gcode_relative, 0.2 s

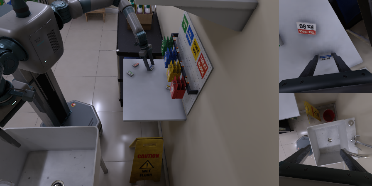R 388 -461 406, 0 0 -100, 0 -100 0, 128. L 654 406 22, 41 -9 -91, 22 98 0, 66. Base. Camera 803 -638 974, -13 61 -78, 96 28 7

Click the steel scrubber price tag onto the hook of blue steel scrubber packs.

T2 G91 G1 X0.2 Y-0.1 Z-0.6
